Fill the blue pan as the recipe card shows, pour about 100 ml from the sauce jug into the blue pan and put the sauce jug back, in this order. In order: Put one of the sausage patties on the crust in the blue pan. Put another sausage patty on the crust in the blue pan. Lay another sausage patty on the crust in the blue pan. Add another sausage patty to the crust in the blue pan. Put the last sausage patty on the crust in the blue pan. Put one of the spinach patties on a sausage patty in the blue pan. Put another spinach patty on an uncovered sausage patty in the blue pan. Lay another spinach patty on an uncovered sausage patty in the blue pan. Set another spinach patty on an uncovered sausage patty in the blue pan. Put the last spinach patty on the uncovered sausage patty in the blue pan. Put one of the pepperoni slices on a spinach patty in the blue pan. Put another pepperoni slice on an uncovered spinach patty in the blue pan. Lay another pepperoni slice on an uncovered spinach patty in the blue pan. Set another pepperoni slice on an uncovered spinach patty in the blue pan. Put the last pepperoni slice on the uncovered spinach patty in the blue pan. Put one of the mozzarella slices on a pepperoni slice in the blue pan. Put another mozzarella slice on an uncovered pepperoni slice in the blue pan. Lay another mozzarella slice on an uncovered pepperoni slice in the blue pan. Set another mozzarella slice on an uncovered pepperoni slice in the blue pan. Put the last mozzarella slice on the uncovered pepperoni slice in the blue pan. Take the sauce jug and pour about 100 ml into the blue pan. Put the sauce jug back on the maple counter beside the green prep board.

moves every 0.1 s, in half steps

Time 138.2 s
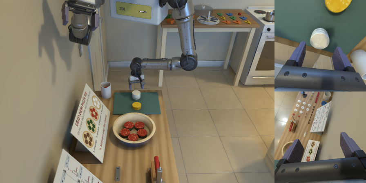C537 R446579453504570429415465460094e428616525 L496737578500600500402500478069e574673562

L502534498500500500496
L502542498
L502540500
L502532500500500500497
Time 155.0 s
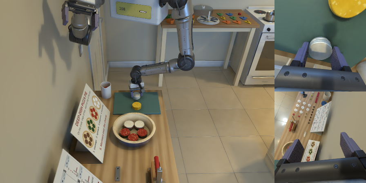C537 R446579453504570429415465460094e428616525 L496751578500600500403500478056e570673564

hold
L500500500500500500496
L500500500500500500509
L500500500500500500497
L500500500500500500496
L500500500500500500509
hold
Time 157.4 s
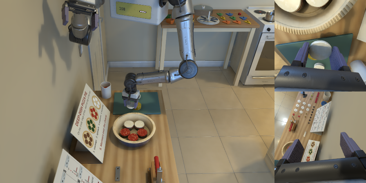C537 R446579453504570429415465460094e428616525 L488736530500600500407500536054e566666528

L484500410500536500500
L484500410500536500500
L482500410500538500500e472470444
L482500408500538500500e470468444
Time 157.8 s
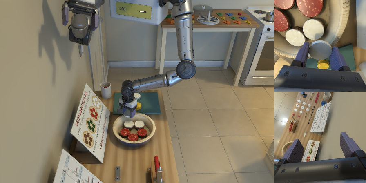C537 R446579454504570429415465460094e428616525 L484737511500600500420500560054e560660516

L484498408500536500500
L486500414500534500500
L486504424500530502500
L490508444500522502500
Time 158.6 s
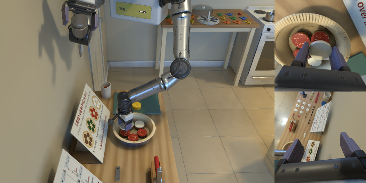C537 R446579453504570429415465460094e428616525 L480738490500600500440500580054e551654506

hold
L500518502
L500536502
L500544502
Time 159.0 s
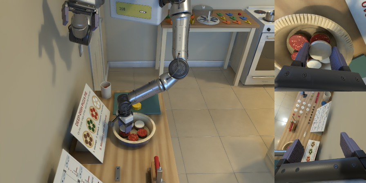C537 R446579454504570429415465460094e428616525 L480743490500600500440500580054e549655507

L500540500
L500530500
L500518500500500500510
L500508500500500500507
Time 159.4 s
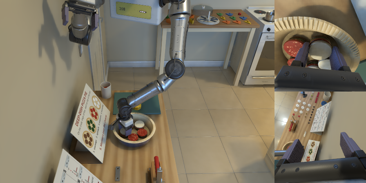C537 R446579454504570429415465460094e428616525 L480749490500600500440500580054e545657510

hold
hold
hold
hold
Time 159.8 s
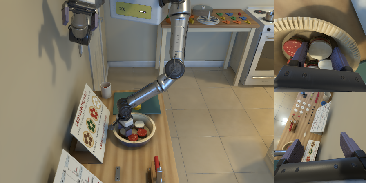C537 R446579453504570429415465460094e428616525 L480749490500600500440500580061e545657510

hold
hold
L502484500
L506466502
L516446514500496500500e548484480
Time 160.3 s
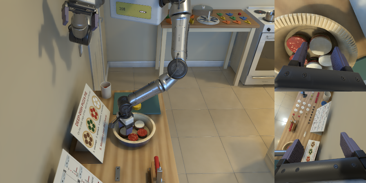C537 R446579453504570429415465460094e428616525 L481744490500600500439500579061e548656509

L522438532500490500508
L522456558500480500500
L516482578500470500500
L512498590500464500500
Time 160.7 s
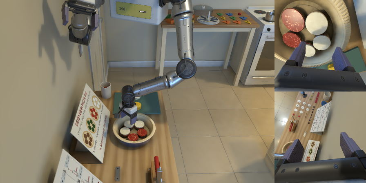C537 R446579454504570429415465460094e428616525 L485736503500600500427500568069e559656510

L512500588500464500500
L512500586500464500500e524524542
L512500586500464500500e520522542
L512500584502464500500
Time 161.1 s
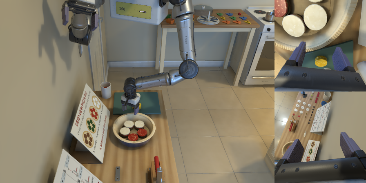C537 R446579453504570429415465460094e428616525 L488736522500600500411500546069e564662519

L512502584502466500500
L512502584500466500500
L512500584500464500500
L512500584500464500500
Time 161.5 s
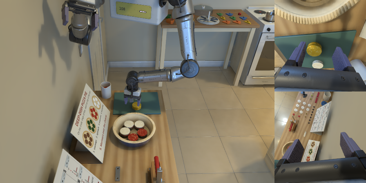C537 R446579454504570429415466460094e428616525 L491736540500600500402500521069e569667531

L512500584500466500500e512518558
L510500586500466500500e512516560
L512500588500466500500e512516566
L512504592500466500500e512514572
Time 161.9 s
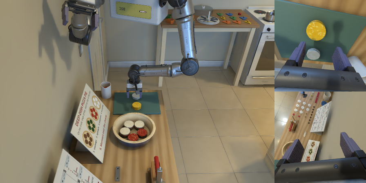C537 R446579453504570429415465460094e428616525 L493736558500600500400500496069e572671545

L514508590500468500500e510512574
L512518582500474500500e506508566
L510528572500484500500
L508528552500492500500
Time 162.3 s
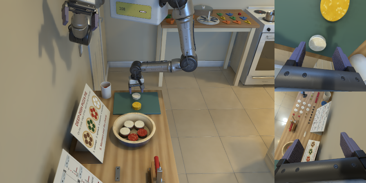C537 R446579453504570429415466460094e428616525 L496741575500600500402500479069e573672559

L504518534500496500500
L502508514
hold
hold
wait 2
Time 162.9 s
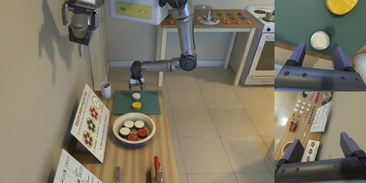C537 R446579453504570429415465460094e428616525 L496742578500600500402500478069e573673562

L500516500500500500497
L500534500502500500496
L500542502
L500540500500500500500
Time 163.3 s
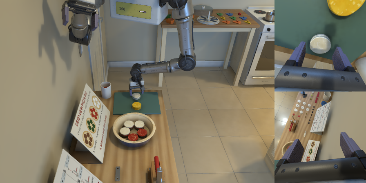C537 R446579453504570429415465460094e428616525 L496748578500600501402500478069e571673563

L500530500
L500520500500500500497e492502496
Le496500494
L500502500500500500497
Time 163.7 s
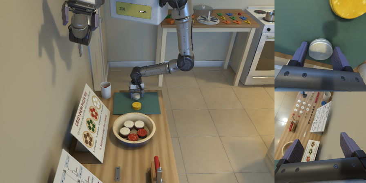C537 R446579453504570429415465460094e428616525 L496753578500600500402500478062e569674563

hold
L500500500500500500497
hold
L500500500500500500497
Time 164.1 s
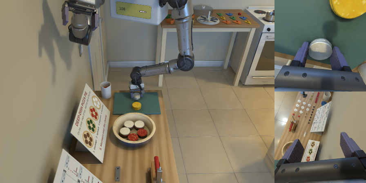C537 R446579453504570429415465460094e428616525 L496753578500600500402500478056e569674563

hold
hold
hold
L500484498
L500464494
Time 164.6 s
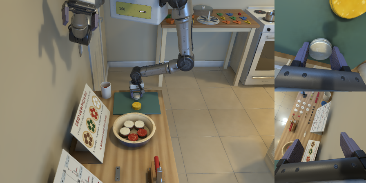C537 R446579454504570429415465460094e428616525 L496752578500600500402500478055e570673563

L500440478
L498426458e522492468
L496438428500498500500e516492452
L496462406e510492444
